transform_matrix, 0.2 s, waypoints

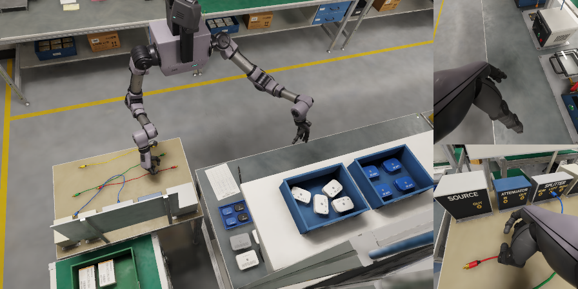R 459 -300 78, 18 53 -83, 78 -59 -21, 11, tips 15 28 109, 22 64 110, 5 44 74, -11 40 66, -27 38 60. L 644 511 225, 43 -35 -83, 9 -90 42, 96, tips 15 12 123, 26 -106 124, 5 -106 125, -16 -106 122, -40 -102 103. Base. Camera 1203 -380 1561, -45 27 -85, 38 92 9
right matrix: 0.602 0.779 0.177 0.459 0.611 -0.591 0.526 -0.300 0.514 -0.208 -0.832 0.078; gripper: 0.011; thumb: 0.015 0.028 0.109; index: 0.022 0.064 0.110; middle: 0.005 0.044 0.074; ring: -0.011 0.040 0.066; little: -0.027 0.038 0.060
left matrix: 0.898 0.093 0.430 0.644 0.260 -0.901 -0.348 0.511 0.355 0.424 -0.833 0.225; gripper: 0.096; thumb: 0.015 0.012 0.123; index: 0.026 -0.106 0.124; middle: 0.005 -0.106 0.125; ring: -0.016 -0.106 0.122; little: -0.040 -0.102 0.103
base: 0.000 0.000 0.000

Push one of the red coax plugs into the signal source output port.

right matrix: 0.511 0.856 0.085 0.453 0.728 -0.483 0.488 -0.272 0.458 -0.187 -0.869 0.061; thumb: 0.015 0.028 0.108; index: 0.022 0.065 0.110; ring: -0.012 0.040 0.066; little: -0.027 0.038 0.059
left matrix: 0.898 0.092 0.430 0.644 0.260 -0.900 -0.349 0.511 0.355 0.425 -0.833 0.225; index: 0.026 -0.105 0.124
